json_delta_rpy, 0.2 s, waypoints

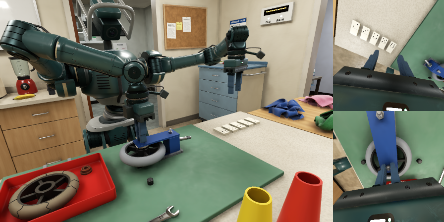R 461 -34 99, -1 0 -100, 100 9 -1, 12. L 458 386 194, 1 0 -100, 27 -96 0, 53. Base. Camera 970 -215 360, -83 46 -31, 49 87 -5

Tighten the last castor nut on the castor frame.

{"right": {"position": {"x": -0.3, "y": 1.0, "z": 0.0}, "rotation": {"roll": 0.0, "pitch": 0.0, "yaw": 0.1}, "grip": 0.07}, "left": {"position": {"x": 0.0, "y": 0.3, "z": -0.1}}, "base": {"forward": 0.0, "left": -0.1, "turn_left": 0.0}}
